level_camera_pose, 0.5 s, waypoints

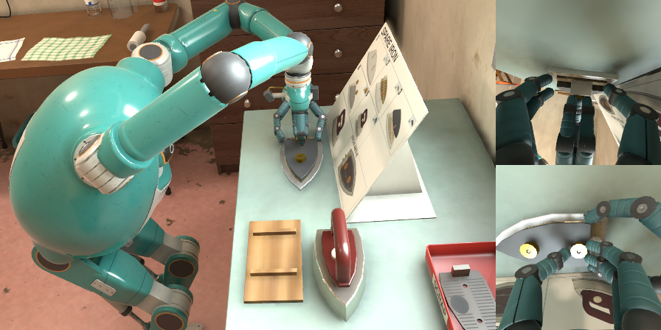R 58 785 1182, 1 100 0, 4 0 100, 21, tips 0 -20 145, 12 19 145, -12 17 146. L 55 806 1213, -8 61 -79, 100 6 -6, 76, tips 0 47 146, 12 -46 147, -12 -46 147. Base. Camera 830, -6 59 81, 100 9 0
R514696545501600500504500600021t500500500i500500500m500500500 L514701553492561421600506494076t500500500i500500500m500500500 B500500500

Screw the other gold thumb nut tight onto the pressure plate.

R515695545501600501421500561024t500499501i500501500m500504500 L513704553490562422599509494062t500496500i500503500 B501500500
